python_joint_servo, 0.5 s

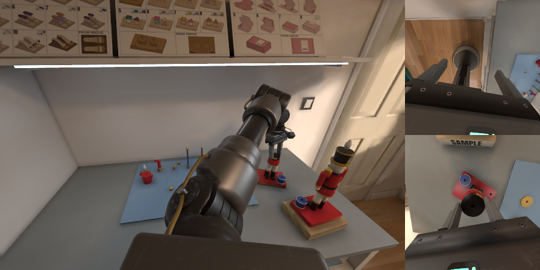R joints 55 126 -131 48 -53 56 75, -260 -780 173, -10 14 -98, 81 59 0, 52. L joints 160 -12 -138 77 -27 80 -163, 456 -24 504, 0 0 -100, 0 -100 0, 110. Torso joints 710. Base. Head -85 28. Camera 58 -92 635, 8 -88 -47, -100 -9 0
right.servo_j([0.960, 2.194, -2.294, 0.841, -0.924, 0.981, 1.300])
right.gripper.move(0.052)
left.servo_j([2.800, -0.211, -2.403, 1.341, -0.465, 1.392, -2.839])
left.gripper.move(0.110)
torso.move(0.710)
base.move(0.000, 0.000, 0.000)
head.move(-1.483, 0.485)

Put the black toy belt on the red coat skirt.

right.servo_j([0.978, 2.194, -2.303, 0.843, -0.922, 0.967, 1.302])
right.gripper.move(0.042)
left.servo_j([2.801, -0.211, -2.402, 1.341, -0.465, 1.392, -2.839])
